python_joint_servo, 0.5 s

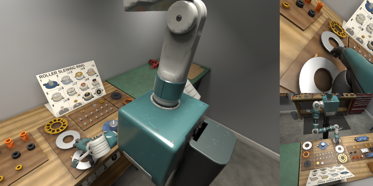R joints 33 14 -87 115 -8 -99 86, 356 111 36, 8 2 -100, 100 1 8, 96, tips 15 -30 113, 21 123 113, 4 123 114, -13 124 111, -29 119 91. Torso joints 819. Base. Camera -78 294 757, 49 -66 -57, -75 -65 11
arm.servo_j([0.576, 0.238, -1.513, 1.999, -0.134, -1.728, 1.496])
arm.gripper.move(0.096)
arm.move_thumb(0.015, -0.030, 0.113)
arm.move_index(0.021, 0.123, 0.113)
arm.move_middle(0.004, 0.123, 0.114)
arm.move_ring(-0.013, 0.124, 0.111)
arm.move_little(-0.029, 0.119, 0.091)
torso.move(0.819)
base.move(0.000, 0.000, 0.000)

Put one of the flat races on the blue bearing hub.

arm.servo_j([0.543, 0.242, -1.536, 1.949, -0.174, -1.669, 1.525])
arm.move_thumb(0.015, -0.035, 0.108)
arm.move_index(0.021, 0.128, 0.109)
arm.move_middle(0.004, 0.129, 0.110)
arm.move_ring(-0.013, 0.129, 0.106)
arm.move_little(-0.030, 0.124, 0.085)
